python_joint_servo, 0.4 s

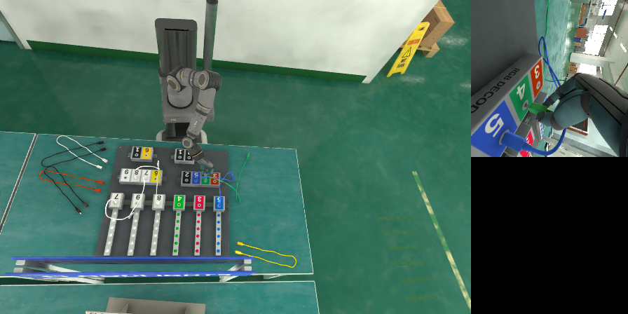R joints -45 47 -41 122 -38 -56 -19, 535 110 69, 72 -14 -68, 20 98 1, 3, tips 13 27 104, 13 48 105, 6 38 52. Torso joints 583. Base. Camera 1074 -12 1366, -44 20 -88, 14 98 15
arm.servo_j([-0.786, 0.825, -0.724, 2.129, -0.671, -0.969, -0.337])
arm.gripper.move(0.003)
arm.move_thumb(0.013, 0.027, 0.104)
arm.move_index(0.013, 0.048, 0.105)
arm.move_middle(0.006, 0.038, 0.052)
torso.move(0.583)
base.move(0.000, 0.000, 0.000)

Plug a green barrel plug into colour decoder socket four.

arm.servo_j([-0.941, 0.822, -0.710, 2.153, -0.237, -0.726, -0.389])
arm.gripper.move(0.000)
arm.move_thumb(0.016, 0.042, 0.099)
arm.move_index(0.016, 0.034, 0.101)
arm.move_middle(0.006, 0.038, 0.053)
